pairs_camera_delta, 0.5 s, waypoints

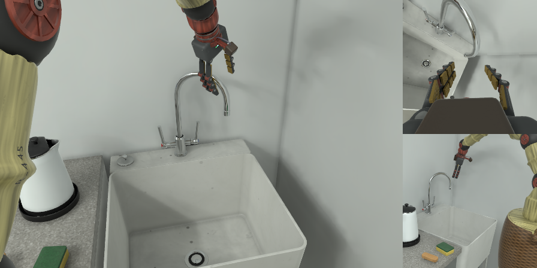R 61 -172 992, 24 51 83, 65 -72 25, 80. Camera 1587, -3 -86 -51

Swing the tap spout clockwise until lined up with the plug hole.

position x=-8 y=-13 z=+85 rotation rx=+2.5 ry=-1.5 rz=-3.5
